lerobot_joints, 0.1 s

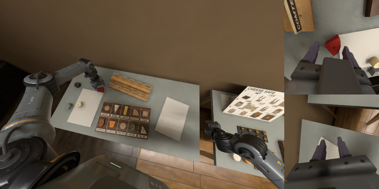R joints 60 79 -87 129 -54 -48 6, 409 -374 215, 49 -17 -86, -77 -54 -34, 36. L joints 58 55 -89 55 -66 1 -9, 429 529 48, -14 -2 -99, -98 17 13, 73. Torso joints 558. Base. Head 22 69. Camera 212 21 865, 34 13 -93, 37 -93 0
{"right_j1.pos": 60.0, "right_j2.pos": 78.7, "right_j3.pos": -86.9, "right_j4.pos": 129.0, "right_j5.pos": -53.9, "right_j6.pos": -48.1, "right_j7.pos": 5.7, "right_grip.pos": 39, "left_j1.pos": 57.6, "left_j2.pos": 54.8, "left_j3.pos": -89.4, "left_j4.pos": 55.1, "left_j5.pos": -66.0, "left_j6.pos": 0.9, "left_j7.pos": -9.4, "left_grip.pos": 78, "t1.pos": 557.7, "forward.pos": 0.0, "left.pos": 0.0, "turn_left.pos": 0.0, "pan.pos": 21.6, "tilt.pos": 68.8}

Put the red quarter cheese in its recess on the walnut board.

{"right_j1.pos": 60.1, "right_j2.pos": 78.7, "right_j3.pos": -86.9, "right_j4.pos": 128.9, "right_j5.pos": -53.9, "right_j6.pos": -48.0, "right_j7.pos": 5.6, "right_grip.pos": 39, "left_j1.pos": 56.6, "left_j2.pos": 50.7, "left_j3.pos": -90.4, "left_j4.pos": 48.0, "left_j5.pos": -66.2, "left_j6.pos": 3.2, "left_j7.pos": -11.0, "left_grip.pos": 78, "t1.pos": 557.7, "forward.pos": -0.2, "left.pos": 0.0, "turn_left.pos": 0.0, "pan.pos": 21.6, "tilt.pos": 68.8}
